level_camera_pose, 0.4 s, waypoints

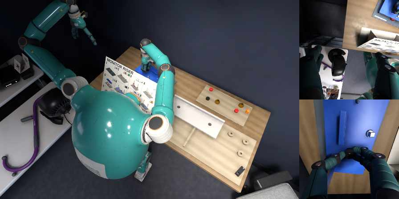R -47 969 885, 0 100 0, -56 0 -83, 16, tips 0 -17 144, 12 16 146, -12 15 146. L -406 660 854, 0 100 -1, 88 -1 -48, 126, tips 0 75 145, 12 -74 147, -12 -74 147. Base. Camera 1876, -2 84 54, 100 3 0
R488742471500600500444500417016t500500500i500500500m500500500 L399665464500600499588499452126t500500500i500500500m500500500 B500500500

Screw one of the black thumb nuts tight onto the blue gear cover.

R488742471500600500411500454001t500518492i500486495m500485494 L399665463
